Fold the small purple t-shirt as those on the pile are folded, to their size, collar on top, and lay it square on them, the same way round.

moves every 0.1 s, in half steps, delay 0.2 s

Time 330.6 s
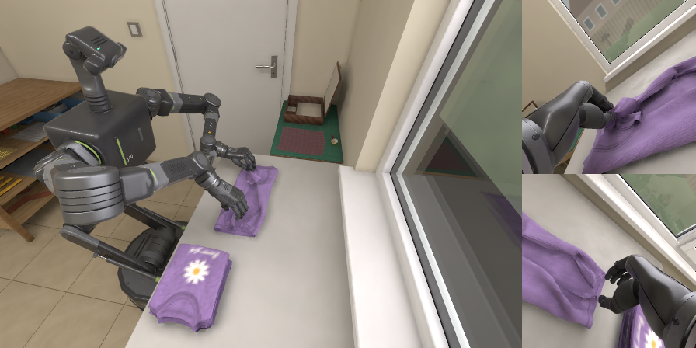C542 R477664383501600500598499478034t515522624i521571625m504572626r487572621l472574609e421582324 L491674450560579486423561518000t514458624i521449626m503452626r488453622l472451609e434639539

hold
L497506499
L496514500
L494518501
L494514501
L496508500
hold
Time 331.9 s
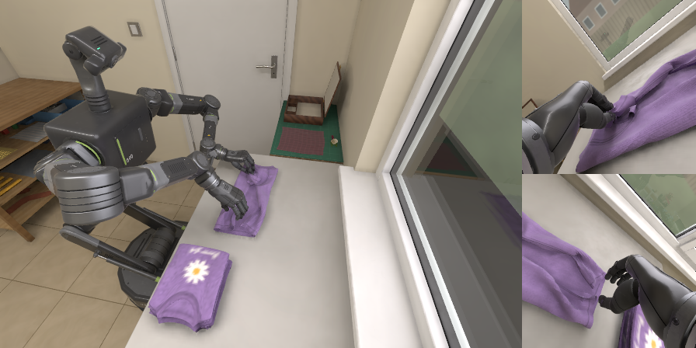C542 R477664383501600500598499478034t515522624i521571625m504572626r487572621l472574609e421582324 L490678450559580487422560518000t514458624i521449626m503452626r488453622l472451609e433641539

L494490501505500517500t500522501i500480500l500482500
L492492501504500520500t501525502i500480499m499482500r501490499l501489499
L489494500505500522500t500512501i500491499m500492500r501495499l502494499
L487494501505500522500t500503500i500498500m500497500e514476496
L486494502505500522500t500498500i500502500
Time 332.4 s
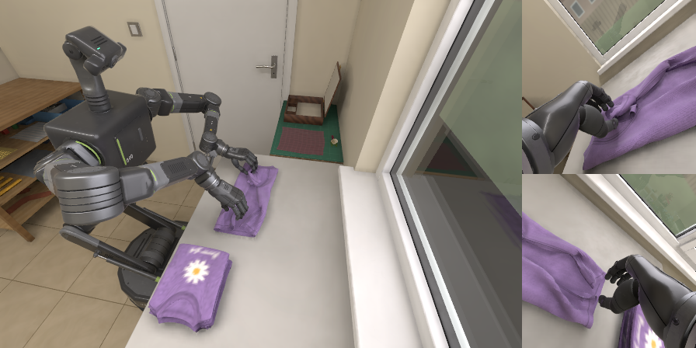C542 R477664383501600500598499478034t515522624i521571625m504572626r487572621l472574609e421582324 L488677450546588490414547520035t515478624i521428625m504429625r487430622l471429610e436637539

L484494503505500522500
L480494504506500524500i500501500
L481494506505500522500
L485492506504500520500
L489490505505500517500
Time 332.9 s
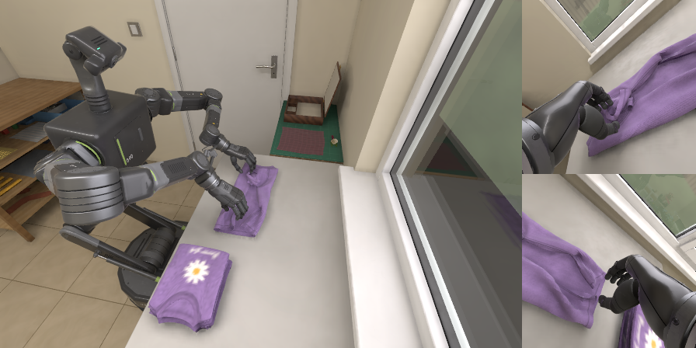C542 R477664383501600500598499478034t515522624i521571625m504572626r487572621l472574609e421582324 L483676451526596494406527521034t515478624i521429625m504428625r487428621l473426609e438631539

L492482506505500517500
L492474508505500515500
L492466512505500515500
L492460512502500514500
L496460511503500512500
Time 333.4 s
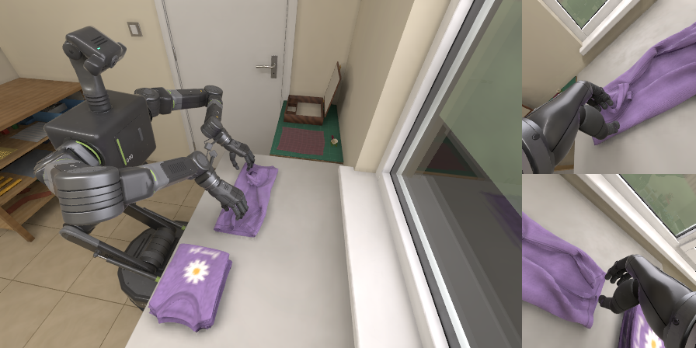C542 R477664383501600500598499478034t515522624i521571625m504572626r487572621l472574609e421582324 L480672454511599498403511522034t515478624i521429625m504428625r487428621l473426609e439626539

L499464512502500510500
L500470509501500508500e501478502
L501478506e501480502
L499488503501500502500
hold
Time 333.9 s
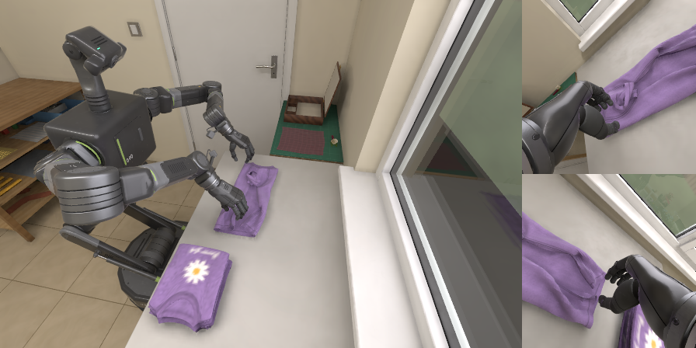C542 R477664383501600500598499478034t515522624i521571625m504572626r487572621l472574609e421581324 L479663457501600500403501522034t515478624i521429625m504428625r487428621l473426609e439620540

hold
hold
R496496506500498500500t500501500m500499500r500497500l500497500 L504498500500504500500t500499500r500503500l500502500
R495494513500494500500t501511498i500495499m500497499 L512498503500510500500t500489498i500505499m500503499
R495492524500490500500t500502500i500499500m500498500r500499500 L521496508500518500500t500498500i500502500m500502500r500501500
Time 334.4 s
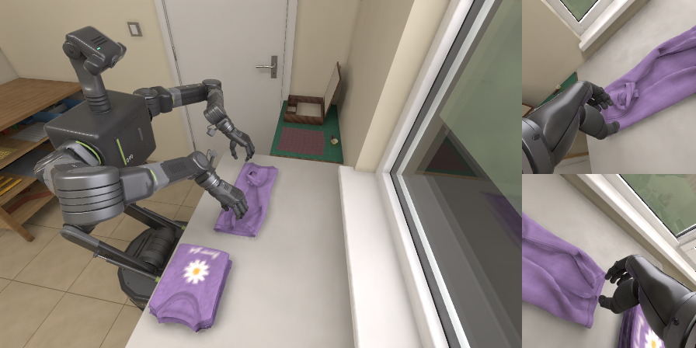C542 R477664384501600500598500478034t515522624i521571625m504571626r487572621l472573609e421581324 L480663457500600500403500523034t515478624i521429625m504428625r487428621l473427609e439620540

R492492532500488500500t500508498i500496499m500497499r500499500 L526496510502524499500t500491498i500505499m500503499r500501500
R492492541500484500500t501518494i500491498m500494498 L532498512500528500500t502480494i500511498m500506499
R493492549500480500500t500501500i500500501m500499500 L534498513500532500500t500503501i500499501m500501501
R495492553500478500500t499492502m500502501e517492528 L536498512500532500500i500496501m500499501
R496492556500478500500e518492531 L536498512500534500500
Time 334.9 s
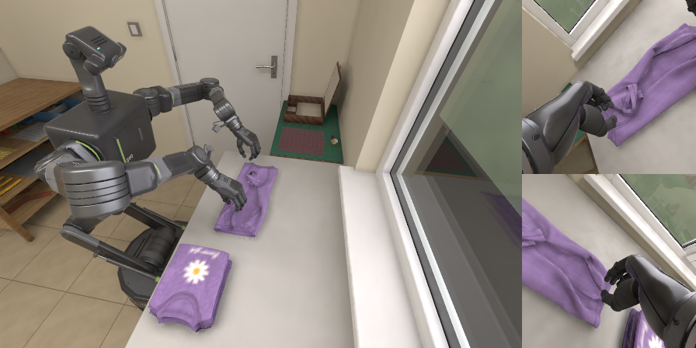C542 R475662392500600500599500489012t516537621i521564624m504566624r487569621l472571609e423581327 L487663459500600500409500542010t516461621i521438624m504433624r488431621l473428609e436619543

R497494558500478500500e520494535 L535498511500534500500
R498496560501478502500 L533496510499534498500
R499496562500476500500 L532496508499534498500
R500498564500474500500 L530498509500534500500
R502498565502474499500 L529498507500534500500
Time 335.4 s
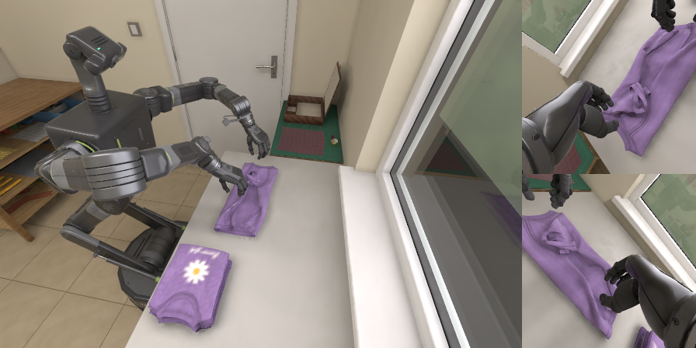C542 R475661409500600499599500512028t515525624i521569626m504569625r487569621l472571609e429579337 L498663463500600500429500570028t515475625i521431625m504431625r488431621l473428609e436619544

R506498567502474499500 L528496505499534498500
R505500572500474500500 L528498503501534497500
R507500576500472500500e522504556 L526502504502534499500
R510502581502470499500 L526504504500534500500
R510506587502468499500 L526506504500536500500
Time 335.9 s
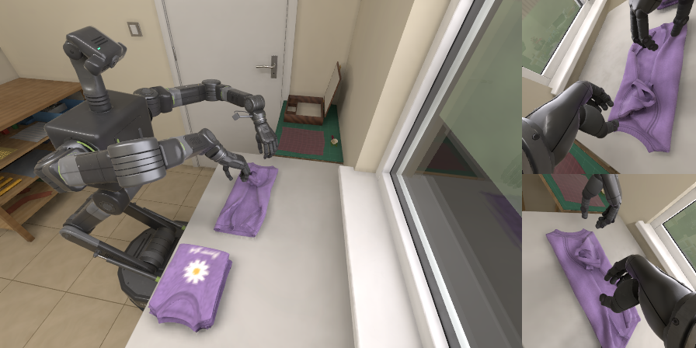C542 R477662429499600499593501536028t515525624i521569626m504569625r487569621l472571609e435581349 L506663465500600500454500589028t515475625i521431625m504431625r488431621l473428609e440620539

R508510588502468499500 L523508503500536500500
R511508589502468499500 L523508503500534500500
R512510587502470499500e522544560 L519510503500532500500
R513512584502470499500e524570550 L515512500501532497500e522502466
R511520578502470499500e522588545 L512518501501530497500e521500469
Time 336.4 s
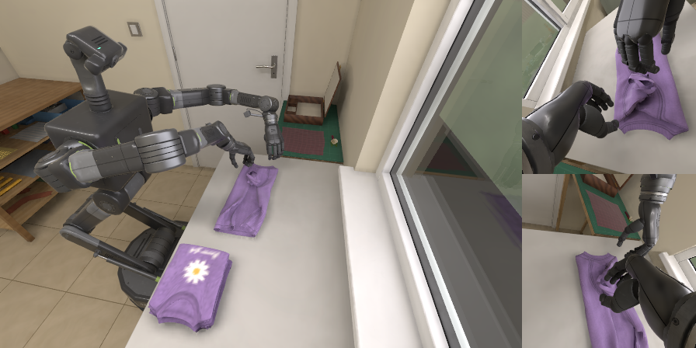C542 R480665453500600500578501562028t515525624i521569626m504569625r487569621l472571609e441588366 L512666466499600500484500599028t515475625i521431625m504431625r488431621l473428609e447623531

R512526571502472499500e517592547 L510522502500528500500
R510536563500476500500e508594549 L505532502501524502500
R511538554501480497500e503590547 L504534500502520499500
R508534538501486497500e496574537 L500528500502516499500
R504524524502490499500e495556524 L497520499500510500500
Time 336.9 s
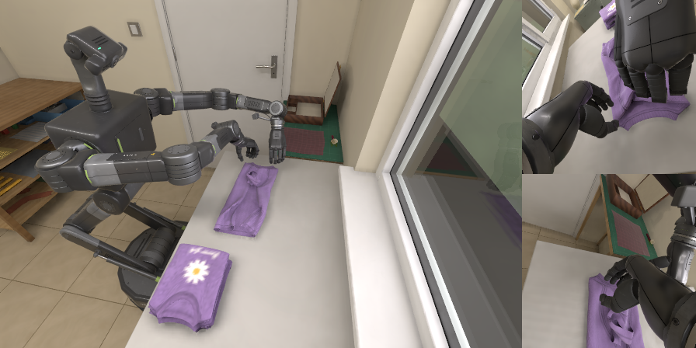C542 R483672470499600499563501578028t515525624i521569626m504569625r487569621l472571609e444607376 L515672467499600500507500600028t515475625i521431625m504431625r488431621l473428609e451624524

R501510513e496530515
L497502499
hold
hold
R498508496499498498500 L499508498502502499500
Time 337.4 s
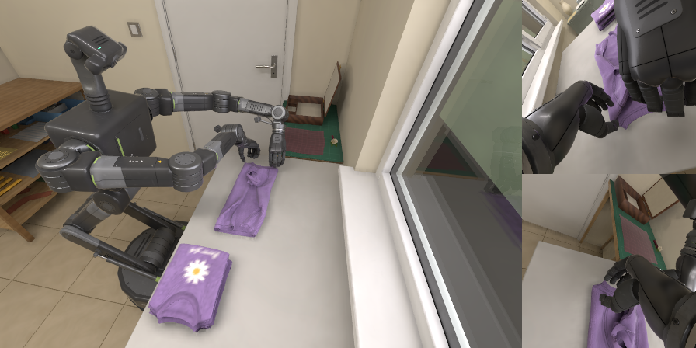C542 R484676475500600500558500582028t515525624i521569626m504569625r487569621l472571609e444618382 L515676467500600500513500599028t515475625i521431625m504431625r488431621l473428609e452626521

R500520496e497526503 L501520497
R502526495e495536504 L500526496
R502522495e495532504 L498522496499500498500
R501512497 L497512497
L497502499
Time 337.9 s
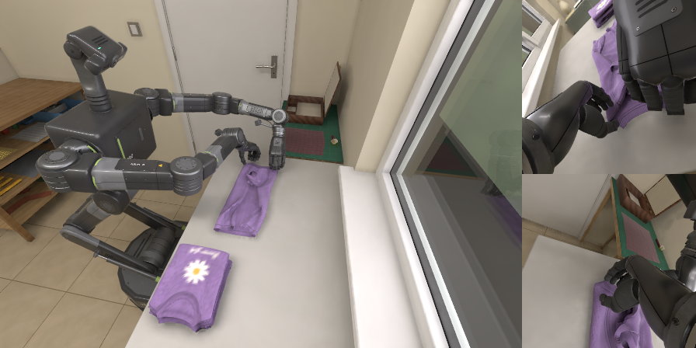C542 R485681475500600500557500582028t515525624i521569626m504569625r487569621l472571609e443623382 L516681467500600501514499599028t515475625i521431625m504431625r488431621l473428609e453628520

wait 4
R497496499
L498496496
hold
hold
hold
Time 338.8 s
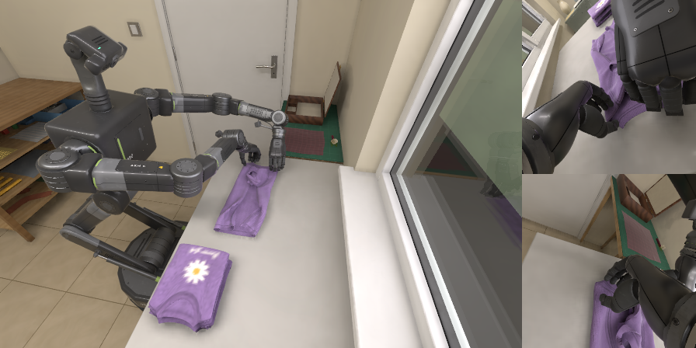C542 R485682475500600500557500582028t515525624i521569626m504569625r487569621l472571609e443625382 L516682466500600500514500599028t515475625i521431625m504431625r488431621l473428609e452628520

R497502499 L497502499
R497510499 L496510500
R497516499 L496516500
R497518499 L498518501
R497516499501500502500 L498516501
R497510499 L496510500501500502500
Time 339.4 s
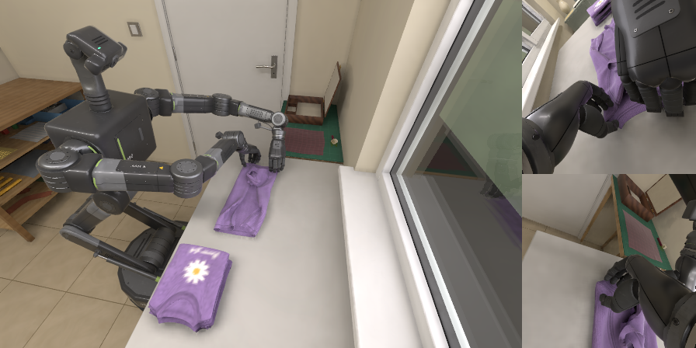C542 R485685475500600500557500582028t514525624i521569626m504569625r487569621l472571609e442626382 L516685467500600500514500599028t515475625i521431625m504431625r488431621l473428609e452630519

R497510499t501499501 L496510502501500502500
R497508499t502498501 L498508501
Lm500499501
R497506499 Li500498501
Rt503498501 Lm500498501
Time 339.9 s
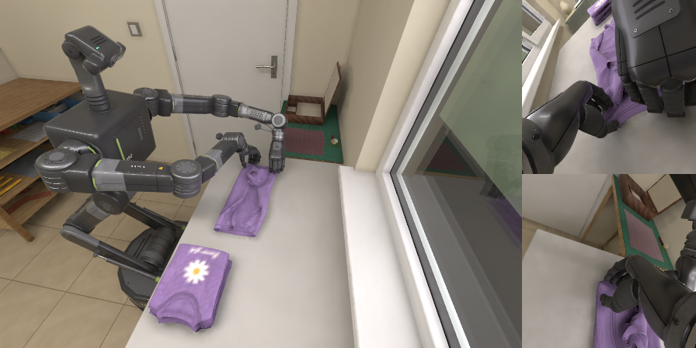C542 R485685475499600500557501582028t514525624i521569626m504569625r487569621l472571609e442627383 L516685466500600499514501599028t515475625i521432625m504432625r488431621l473428609e452630519

hold
R497506497m499500501 Lm500498502
Rt504498501
Li500497501
Rt502505500i500494500m500495500r500496500l500495500 L496506502t500494499i500504500m500504500r500504500l500505500
R497504497t501506500m501494500 Lt500494500i500505500m500505500
Ri500493500m501494500r500496500l501495500 Li500505500m500505500r500504500l500505500
Rt501506500i500493500m500494500r500496500l501494500 Lt500497500i500505500m500505500r500504500l500505500
Rt501505500i500493500m500494500r500496500l500494500 L497504503t500496500i500505500m500505500r500504500l500506500
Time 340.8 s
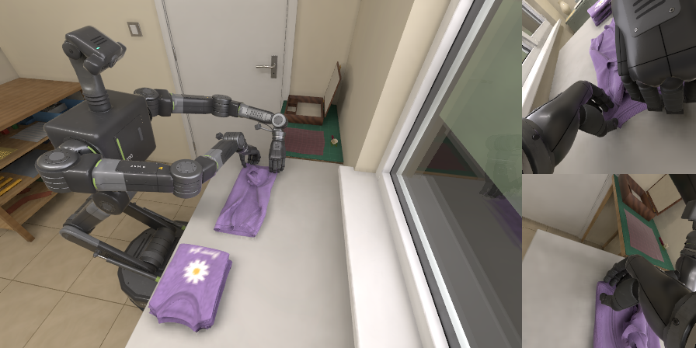C542 R485685475499600500557501582019t514529625i521563626m504563626r487565621l472566609e442627383 L516685466500600499514501599019t515470624i521436625m504436625r488435621l473433609e452630519

R499504498t501506499i500493499m500494499r500496500l500495500 Lt500495500i500505500m500505500r500504500l500506500
Rt501507499i500493499m500494499r500496500l500495500 Li500505500m500505500r500504500l500506500
Ri500493499m500494499r500496500l500494500 L498506501t500495500i500505500m500504500r500504500l500506500
Rt500505500i500495500m500495500r500496500l500494500 Lt500495500i500506500m500505500r500504500l500506500
Rt501500500i500494499m500495500r500495500l500494500 Lt500495500i500506500r500504500l500506500
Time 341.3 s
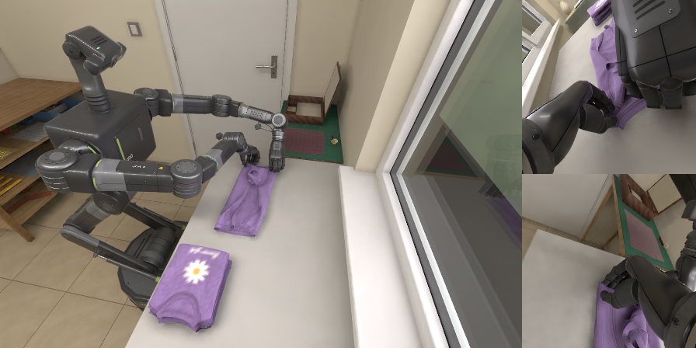C542 R485685475499600500557501582006t515533625i521553626m504555625r487559621l472558609e442627383 L516685466500600499514501599006t515465625i521443626m504444625r488441621l472442610e452630519

Ri500494499m500495500r500495500l500494500 Lt500494500i500506500m500504501r500504500l500506500
R499506498t501500499m500494499r500495500l500495500 Lt500494500i500507499m500505500r500505500l500505500
Rt501512497i499494498m500498498r500492500 Lt500493499i500506498m500505500r500505500
Rt504530489i498487494m501494496 Lt500493499m500505500r500505500
Rt506544478i497479489m501491494 Lt501481493i499509497m501504498r500505500
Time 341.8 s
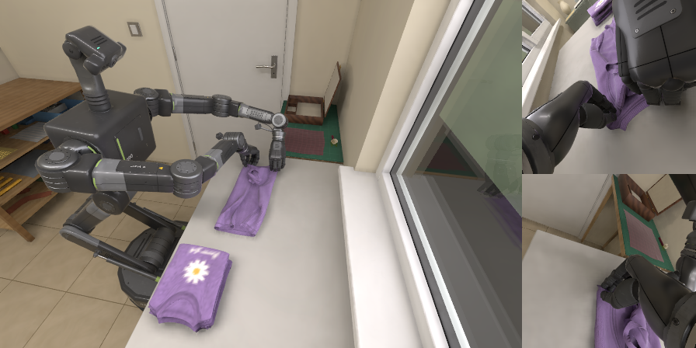C542 R485685475500600500557500582002t514532625i521549625m504549625r487551622l472549610e442627383 L516685466500600499514501599000t515460626i521451625m504450625r487448621l472450610e452630519

Rt508545474i498475486m501489493 Lt505463482i498518491m501509495
Rt508544474 L497504503t508452470i497524486m501512492
Ri497473486m501488493 L496504502t509455472m501511494
Lt509459473
Rt507542475 Lt508461474
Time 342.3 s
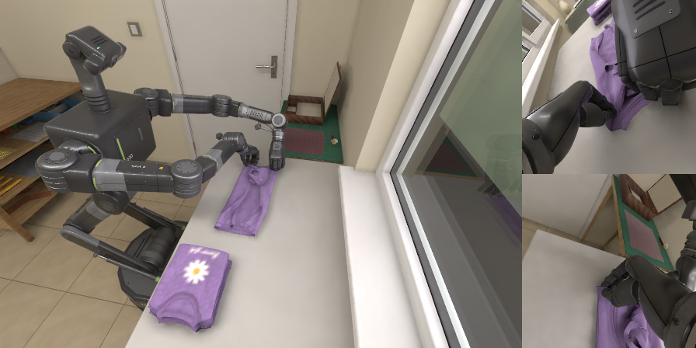C542 R485685475500600500557500582000t514538624i522551626m504550625r487547621l472549610e442627383 L516685467500600500514500599000t513451623i521452625m504451625r487453621l472451610e452630519

Rt507543475m501487494 L498506501
hold
Rm501487493
R498506496t507543474i496473485m503488493
hold
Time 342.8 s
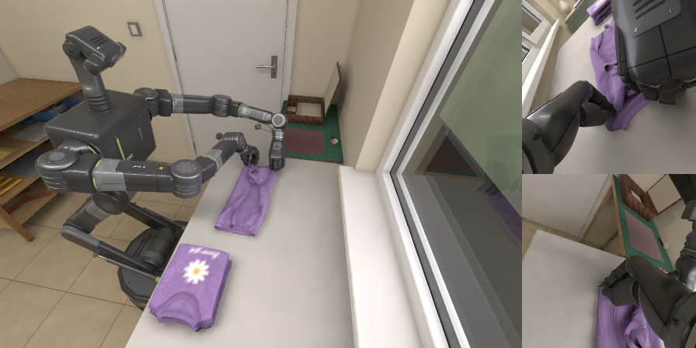C542 R485685475500600500557500582000t514539624i522551626m502548625r487547621l472549610e442627383 L516685467500600500514500599000t512451623i521453624m503452624r487453621l472451610e452630519

Ri496472485
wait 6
L499496503500500500500t508466479i497520489m502508495r500498500l500498500
L500488504498500501500t505488493i499503497m501497499r499491501l499493500
L500484504496500502500t503517501i501484501m500486501r499481501l499481501
L500484504494500501500t502527502i500482500m500480501r499477501l499479500
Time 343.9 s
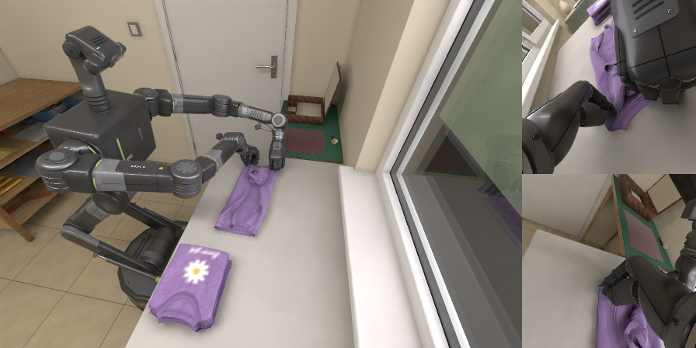C542 R485685475500600500557500582000t515540624i522551626m504549625r487547621l472549610e442627383 L516685467500600499514501599000t512451623i521452625m503451625r487452621l472450610e452630519

L498488505494500501500i500484500m501483501r501485499l501485499
L498494505495500502500i499488500m501490500r501493499l501493499
L500496504495500502500m501496500l501497499
L502498504494502501500
L502498505494502501500
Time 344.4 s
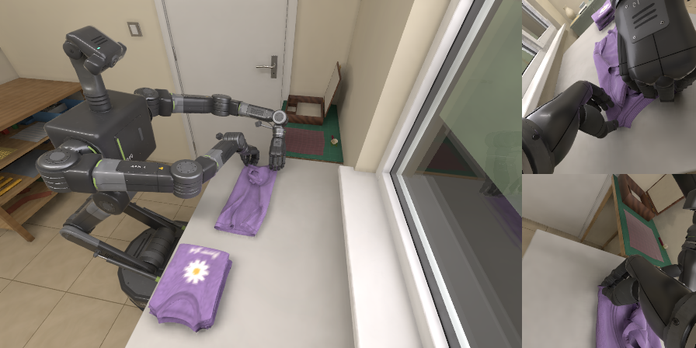C542 R485685475500600500557500582000t515540624i522551626m504549625r487547621l472549610e442627382 L516682468499600494514506599031t514476625i521431625m504430625r487429622l472428609e452630520

L501496506494502501500
L501496506494504501500
L501498508494504501500
hold
hold
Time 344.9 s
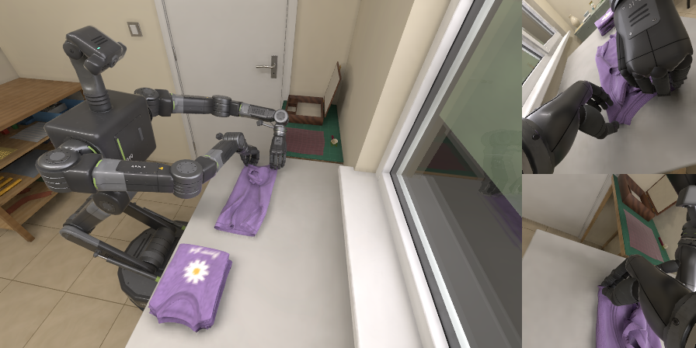C542 R485685475500600500557500582000t515540624i522551626m504549625r487547621l472549610e442627382 L517682470498599488516512598033t515477625i521429625m504429625r487429622l472427609e452631518

hold
L497502497
L494508496502500499500
L492514497504500498500
L492516497504500498500
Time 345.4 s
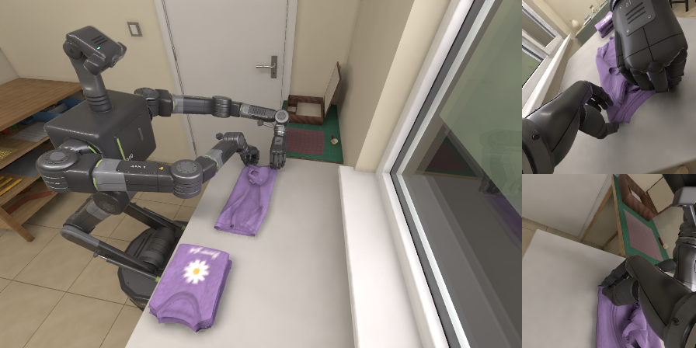C542 R485685475500600500557500582000t515540624i522551626m504549625r487547621l472549610e442627382 L517683470498599487517513598033t515477625i521429625m504429625r487429622l472427609e452632518

L492516497
L495512498502500499500
Lt501500500
L497508499
Lt502500500
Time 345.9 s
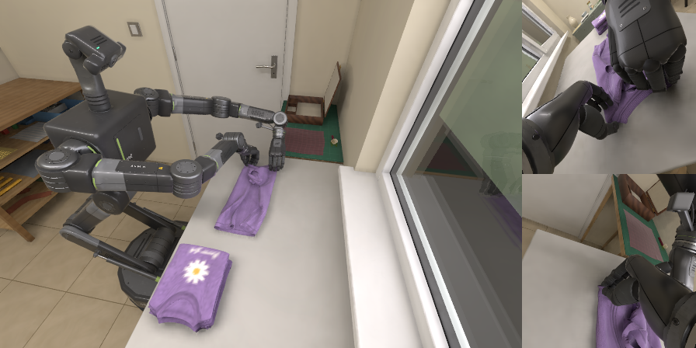C542 R485685475500600500557500582000t515540624i522551626m504549625r487547621l472549610e442627382 L516685470499599490517510598033t514477624i521429625m504429625r487429622l472427609e452632519

hold
L496506500
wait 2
Lt502498500i500502500m500503500r500503500l500503500
Lt501496500i500504500m500505500r500505500l500505500
Lm500505500r500505500l500505500
Lt501496500i500504500m500505500r500505500l500505500
Lt501496500i500504500m500505500r500505500l500505500
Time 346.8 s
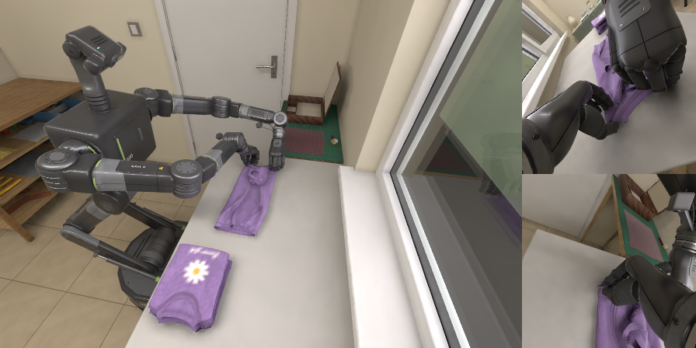C542 R485685475500600500557500582000t515540624i522551626m504549625r487547621l472549610e442627382 L516685470499599490517510598029t514476624i521432625m504433625r487433622l472431609e452632519

Lt501496500i500504500m500505500r500505500l500505500
Lt501495500i500504500m500506500r500505500l500505500
Lt501495500i500504500m500506499r500505500l500505500
Lt501495500i500504500m500506499r500505500l501505500
Lt500494500i500504500m500506500r500505500l501505500
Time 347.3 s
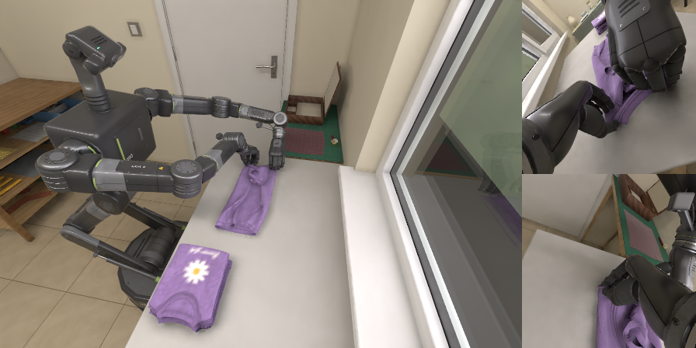C542 R485685475500600500557500582000t515540624i522551626m504549625r487547621l472549610e442627382 L516685470499599490517510598019t515473624i521438625m504440626r487440622l472439609e451632519

Lt500494500i500504500m500505500r500505500l500504500
Lt500494500i500505500m500505500r500505500l500504500
L497506499t500493500i500505500m500506500r500505500l500504500
Lt500492499i500506500m500506499r500505500l500504500
Lt500491499i500506500m500501499r500505500l500505500
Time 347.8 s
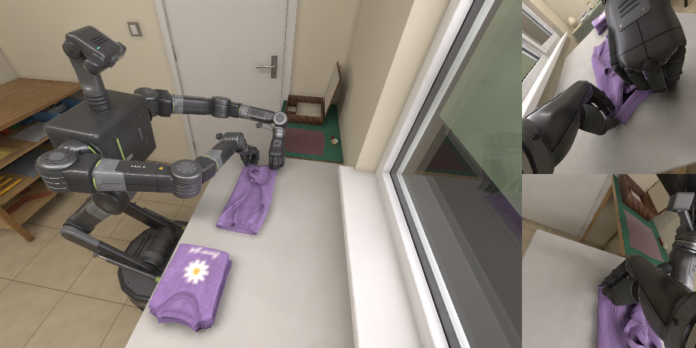C542 R485685475500600500557500582000t515540624i522551626m504549625r487547621l472549610e442627382 L516685470499599489517511598009t515469625i521443626m504445626r487448622l472445609e451632519

Lt500496499i500506499l500504500
Li500507498
Lt500488496i500507497m501505498
Lt502471488i499514493m501509496
Lt505458477i498521489m501513494
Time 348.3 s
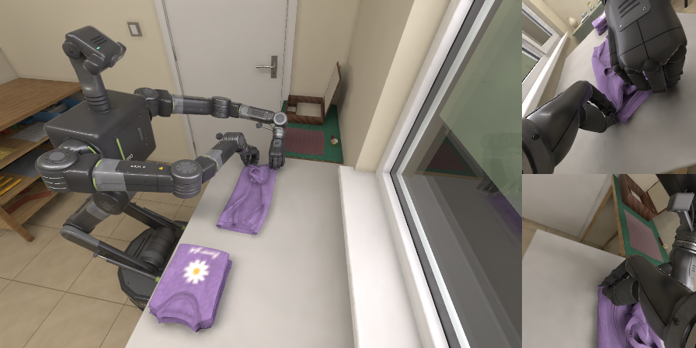C542 R485685475500600500557500582000t515540624i522551626m504549625r487547621l472549610e442627382 L516685470499599489517511598002t516464625i521449625m504446625r487453622l472451609e451633519

Lt505457474i496524487m501512494
Lt506460475
L498506501i497526487
hold
hold
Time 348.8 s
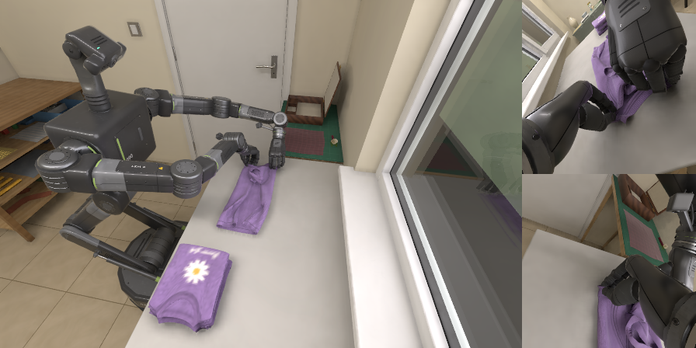C542 R485685475500600500557500582000t515540624i522551626m504549625r487547621l472549610e442627383 L516685470499599489517511598000t515459623i522448626m506449624r487453622l472451609e452633519

hold
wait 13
R497500497 L498502501503500501500
R497494497 L497496499504500500500
R496486495502500499500 L498486496506500499500
R495476493 L498476495506500499500
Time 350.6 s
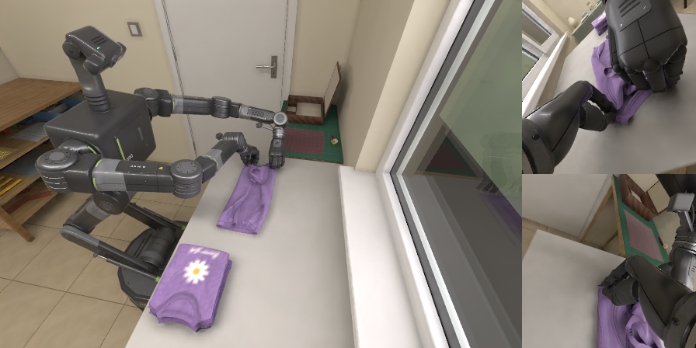C542 R485685475500600500557500582000t515540624i522551626m504549625r487547621l472549610e442626382 L516685470498600490517510598000t515459623i521448626m506449624r487453622l472451609e452632519

R495470489504500498500 L495468489508500499500
R494468487 L494468487510500498500
R494470485504500500500 L493468484512500497500t507468478
R493470484506500499500 L494470481512500497500t508469480
R493472479506502499500 L492472477510500498500m499513493
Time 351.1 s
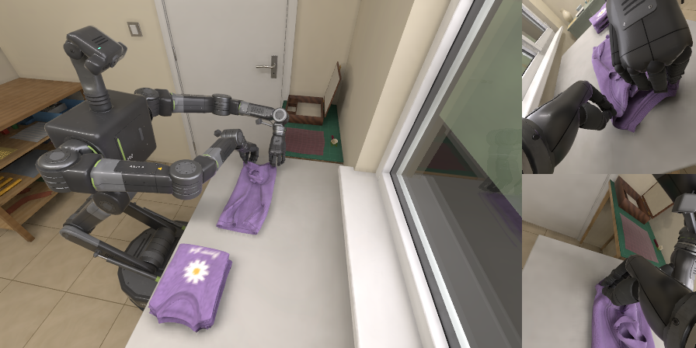C542 R484678473500600503557498582000t515540624i522551626m504549625r487547621l472549610e443623377 L515678468499600498517502598000t512451620i521454624m506448625r487453622l472451609e452628520

R490472476506500499500 L491474474511500500500
R490476476506500499500 L492476473512500497500r500496500l500499500
R490482478506500499500 L493480475510500498500l500496500
R493486484505500498500 L494486481508500499500
R495490489504500498500 L494490485
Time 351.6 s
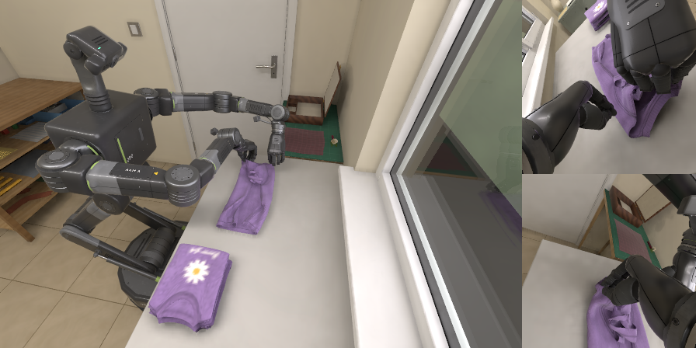C542 R482672467501600509557492581000t515540624i522551626m504549625r487547621l472549610e444621368 L514672462501600508517491598000t512450620i521454624m504447626r487450622l472450609e454624518

R497494493 L494494492502500499500t507476484i499515492m500511494
Lt505483490i499511495m500509496
Lt504490494i501506498m500506498
Lt503498498i503502500m501503499
Lt503506501i504497501m501502500
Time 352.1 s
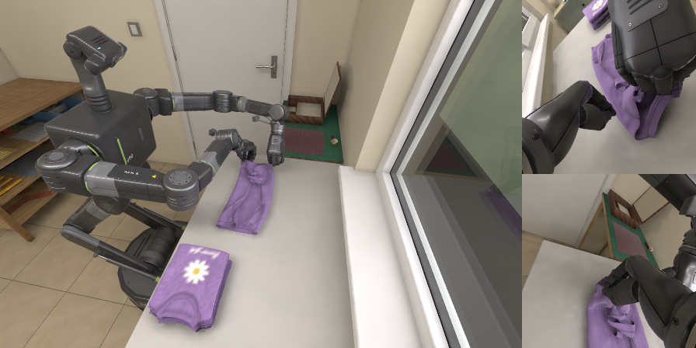C542 R482671466502599510557491581000t515540624i522551626m504549625r487547621l472549610e444621366 L514671460502599511517489598000t510451620i519453624m502448626r487449622l472447609e455624517

Lt501506501m500501500
Li501496501
hold
hold
Lt501502501
Lm501501500
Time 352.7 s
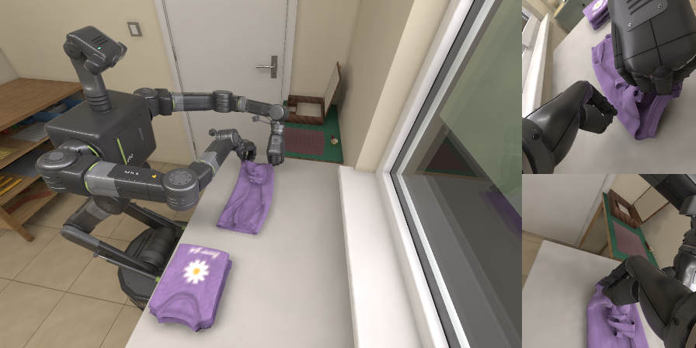C542 R482671466502599510557491581000t515540624i522551626m504549625r487547621l472549610e444621366 L514671460501599510517489598000t511456621i523454624m503449627r487449622l472447609e455624517

hold
hold
Lm500501499
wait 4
L497500503t500502500i503494502
L495500509496500502500t500508501i502489503m500495500r500494500l499495501
L494502516492500501500t500518502i503481505m500488501r500489500l499489501
L492504521492500501500t501521502i501476503m501479501r500480500l499483500
L489506525489500500500i501481501m501484499l501487500
